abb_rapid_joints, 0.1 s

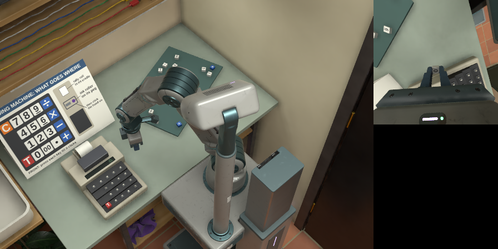R joints -53 18 -28 132 15 33 -54, 380 169 106, 0 0 -100, -92 39 0, 18. Torso joints 541. Base. Camera -530 623 1674, 45 -35 -82, -65 -76 -3
MoveAbsJ [-52.8,18.0,-27.8,131.5,15.2,33.1,-53.8], vmax, fine, tool0;
g_MoveTo 17.5;
Set_torso [540.5];
Set_base [0.0,0.0,0.0];

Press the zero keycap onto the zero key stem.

MoveAbsJ [-59.6,16.7,-23.7,130.8,11.8,34.1,-51.3], vmax, fine, tool0;
g_MoveTo 8.8;
